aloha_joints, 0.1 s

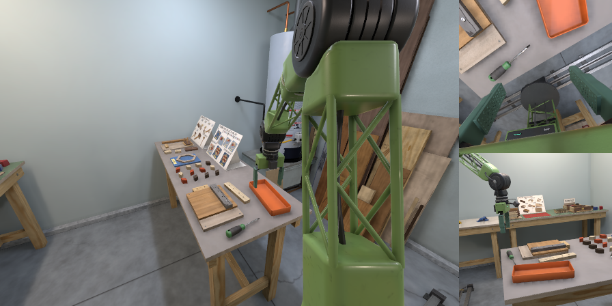R joints 11 18 111 0 50 -11, 693 -122 232, 0 0 -100, 0 -100 0, 104. Torso joints 552. Base. Camera 31 177 670, 91 -17 -38, -19 -98 0
[0.190, 0.320, 1.944, 0.001, 0.877, -0.190, 1.00, 0.552, 0.000, 0.000, 0.000]

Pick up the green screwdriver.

[0.192, 0.319, 1.945, 0.001, 0.877, -0.192, 1.00, 0.552, -0.014, 0.046, -0.033]
